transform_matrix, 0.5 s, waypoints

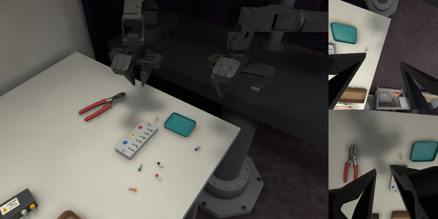R 394 -242 922, 6 3 -100, -31 95 1, 27. L 354 49 981, 13 11 -99, -3 99 10, 66. Camera 846 181 1433, -57 -41 -71, -58 82 -1
right matrix: -0.949 -0.311 0.057 0.394 -0.310 0.950 0.028 -0.242 -0.063 0.008 -0.998 0.922; gripper: 0.027
left matrix: -0.992 -0.027 0.127 0.354 -0.013 0.994 0.106 0.049 -0.129 0.103 -0.986 0.981; gripper: 0.066

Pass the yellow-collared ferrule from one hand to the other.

right matrix: -0.874 -0.477 0.091 0.387 -0.474 0.879 0.051 -0.171 -0.105 0.001 -0.995 0.844
left matrix: -0.992 -0.027 0.126 0.354 -0.014 0.994 0.107 0.049 -0.128 0.104 -0.986 0.981
